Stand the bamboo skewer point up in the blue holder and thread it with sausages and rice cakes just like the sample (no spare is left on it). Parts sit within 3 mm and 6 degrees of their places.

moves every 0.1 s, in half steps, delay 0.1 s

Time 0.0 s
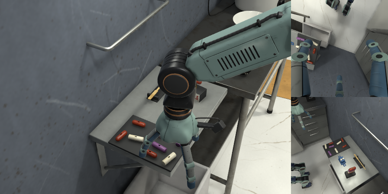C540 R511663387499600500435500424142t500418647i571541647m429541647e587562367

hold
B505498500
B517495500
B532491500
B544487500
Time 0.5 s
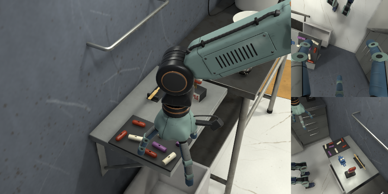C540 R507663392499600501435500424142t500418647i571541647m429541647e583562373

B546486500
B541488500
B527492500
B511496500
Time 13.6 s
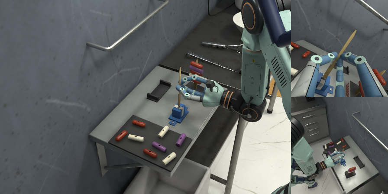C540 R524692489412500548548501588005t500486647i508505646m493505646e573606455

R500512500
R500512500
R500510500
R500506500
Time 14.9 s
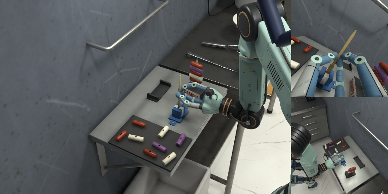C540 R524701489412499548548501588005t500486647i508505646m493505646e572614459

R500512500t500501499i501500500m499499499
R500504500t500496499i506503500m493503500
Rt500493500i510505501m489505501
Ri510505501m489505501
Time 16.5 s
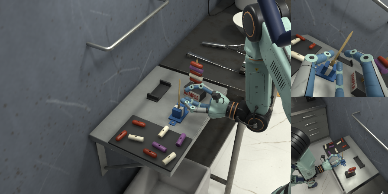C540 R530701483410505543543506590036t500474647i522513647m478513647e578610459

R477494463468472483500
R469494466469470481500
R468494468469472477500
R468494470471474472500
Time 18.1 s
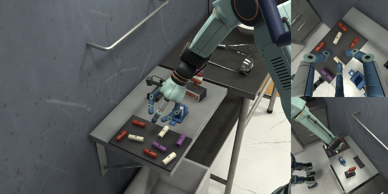C540 R500705466456588484530532590038t500473647i524513647m476514647e558584428

R446526528519508463500
R446526528523510469500
R450524528523510478500
R464518521517508486500
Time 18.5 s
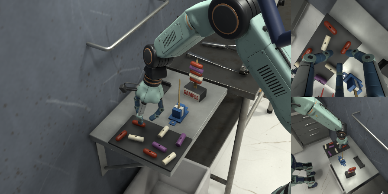C540 R487711473483599500542507591038t500473647i524513647m476514647e543593426

R481512513512506492500
R493506506
hold
hold
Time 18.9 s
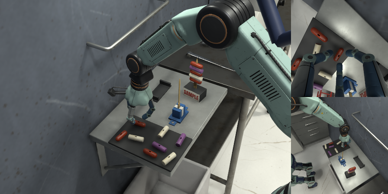C540 R483713476488599507545499589038t500473647i524513647m476514647e540595426

R500500500
hold
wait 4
R503500499
hold
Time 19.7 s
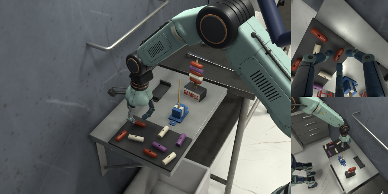C540 R483713476488599507545499589038t500473647i524513647m476514647e540595426

hold
hold
R505508502495500491500
R510516507490500482500
R509526509490500482500
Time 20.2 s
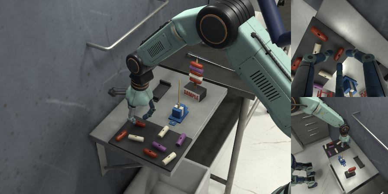C540 R484714476490599506545499589038t500473647i524513647m476514647e540596427

R507534508492500488500
R505532502494500493500
R502522501
R500512500
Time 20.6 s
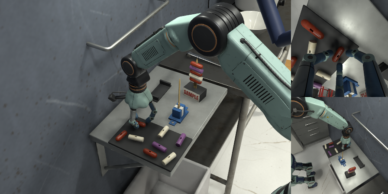C540 R486721477500600500545500589038t500473647i524513647m476514647e536603431

hold
hold
Rt500506500i496498500m505497500
hold
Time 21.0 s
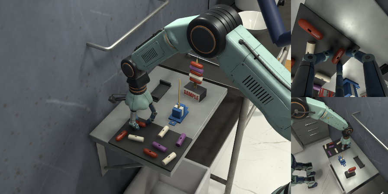C540 R486722477500600500545500589038t500473647i524513646m477514647e536604431

Rt500506500i496498500
Rt500506500i496498500m505497500
Rt500506500i496498500m505497500
Rt500501500i496497500m501499500
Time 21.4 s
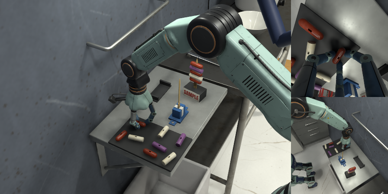C540 R486722477500600499545500589027t500480647i519511647m481511647e536604431

Rt500504498i497498499m504497498
Rt500507496i494496496m508495495
Ri495496497m507495496
Rt500508497i495495497
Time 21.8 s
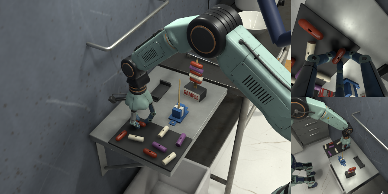C540 R486722477500600499545501589021t500481647i515511646m486510645e536604431

Ri498495499m501495500
hold
hold
R502484501i497496498m504495497
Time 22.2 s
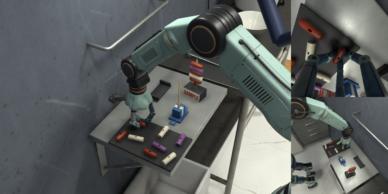C540 R486722477500600499545501589020t500481647i514510645m487510646e536604431

R504462500501494498500
R518440499500480500500
R531426499498466499500
R542416499498454499500
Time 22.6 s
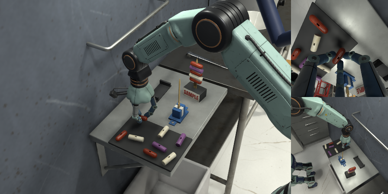C540 R489712477500600500536500593019t500481647i514510645m487510645e539599429

R549414498498446499500
R552414497496444498500m503496498
R551416499497444497500
R553420504497442497500
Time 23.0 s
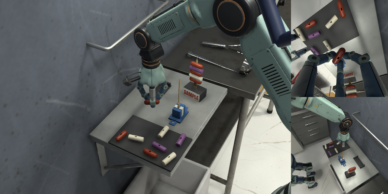C540 R500693476501600499496501600019t500481647i514510645m487510645e548586424

R558424509497440497500
R561434517496440498500
R563448526496442498500
R565468541497442497500
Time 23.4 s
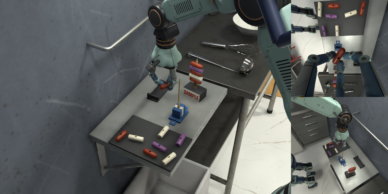C540 R514677480503600498448503585019t500481647i514510645m487510645e560576418

R565486551497444497500
R560498552496450498500
R549504547498460499500
R533504533501472498500
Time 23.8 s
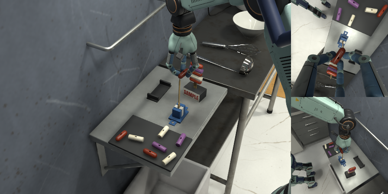C540 R526675489504600498422505563019t500481647i514510645m487510645e563577421

R520504520501484498500
R509502509501492498500
hold
hold
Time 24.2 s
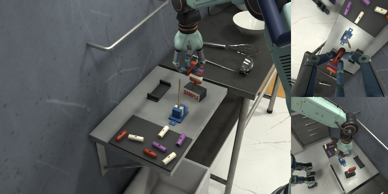C540 R530676493506600498416506554019t500481647i514510645m487510645e564578424

hold
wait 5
R490502498
R481504494
R473506492498500499500
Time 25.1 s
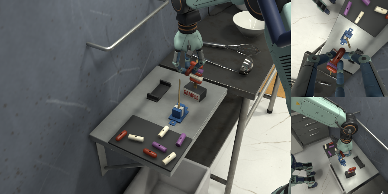C540 R529676493506600499416506554019t500481647i514510645m487510645e563578424

R469506490
R475506493497500501500
R481508494
R489510495
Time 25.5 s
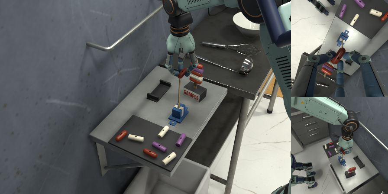C540 R523677491506600497416506554019t500481647i514510645m487510645e561580425

R495508498
R498510499
R500510500
R500510500
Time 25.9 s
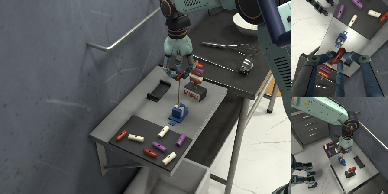C540 R522680490506600497416506554019t500481647i514510645m487510645e560581425

R500510500
R500508500
hold
hold
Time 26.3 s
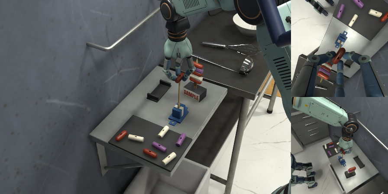C540 R522681490506600497416506554019t500481647i514510645m487510645e560581426

hold
R500512500
R499528502
R499544502
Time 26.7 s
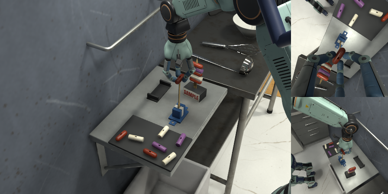C540 R522684490506600497416506554019t500481647i514510645m487510645e559582427

R500554500
R501558498
R500554500
R500556500
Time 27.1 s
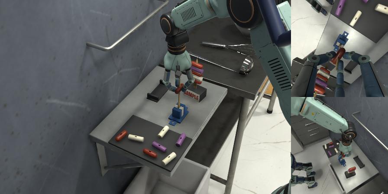C540 R522695490506600497416506554019t500481647i514510645m487510645e557585429

R498550499
R498536499
R500520500t500506498i498497499m502496499
Rt500502500i499499500m501499500
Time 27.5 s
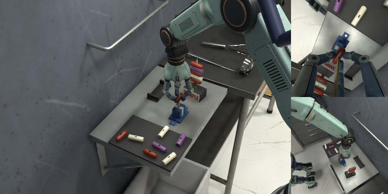C540 R521705490506600497416507554019t500481647i514510645m487510645e555589433

R500502500t500499500i501501500m499501500
Rt500497500i503501500m497502500
R500500500t500495499i505502500m495502500
Rt500490499i511504501m489504501
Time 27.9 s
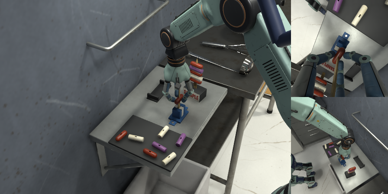C540 R521705490506600497416506554024t500478648i515511645m486512645e554590433

Rt500493499i508503501
Ri506502501m493502501
hold
hold
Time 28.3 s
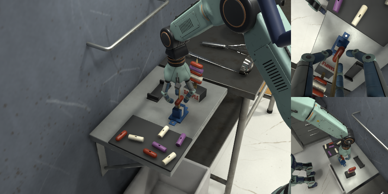C540 R522705490506600497416506554042t500470646i525514646m475515647e555590433

Rm499500500
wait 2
R500476500
R500446500
R500418500
R498402499
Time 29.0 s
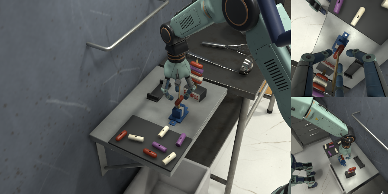C540 R521697490505600497416506554042t500470646i525514647m475515647e557585430

R489406491500510500500t500503499i495497498m505497498
R476428480501524498500t500503500i499499500m501499500
R457482465501542498500t500502499i497498499m503498499
R440538453502556501500t500500501i501501501m499500501
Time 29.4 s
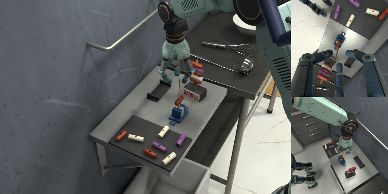C540 R518680487505600497423506564037t500473646i523513646m477513646e558581424

R432562447504564502500t500502499i497498499m503498499
R433564445504566502500t500498501i501501501m499501501
R431564444504566502500t500500501
R434562446503564503500i502501501
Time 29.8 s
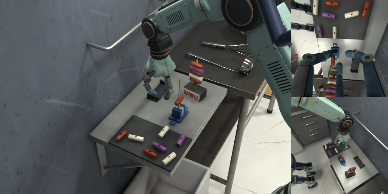C540 R505691477504600497457504590035t500473646i521512646m478513646e552584423

R433564445503566503500
R434562446504564502500
R441556451504558502500
R448546459503548503500
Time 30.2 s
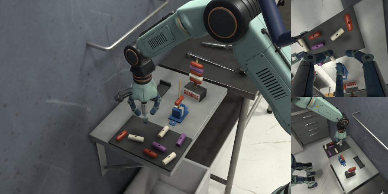C540 R490705465502600499504501600038t500473647i523513647m477514647e542590421

R463534470503534503500
R480520482501522503500
R491508491
R498502499500502500500
